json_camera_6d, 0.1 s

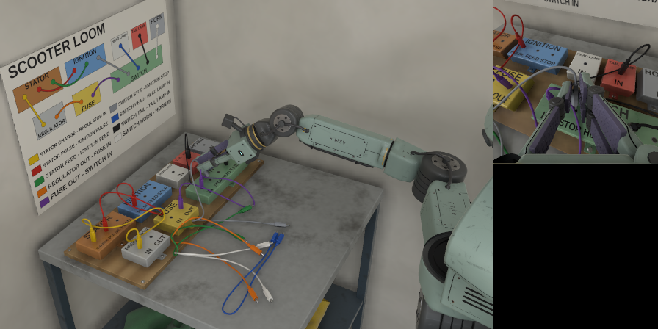R -104 0 1457, -80 41 43, 15 -55 82, 10. Base. Camera 892, -1 -83 -56
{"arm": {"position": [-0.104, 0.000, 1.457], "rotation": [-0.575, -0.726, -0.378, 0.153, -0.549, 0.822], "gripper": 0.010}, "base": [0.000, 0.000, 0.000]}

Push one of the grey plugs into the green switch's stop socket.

{"arm": {"position": [-0.102, -0.019, 1.443], "rotation": [-0.571, -0.736, -0.364, 0.183, -0.546, 0.817], "gripper": 0.000}, "base": [0.000, 0.000, 0.000]}
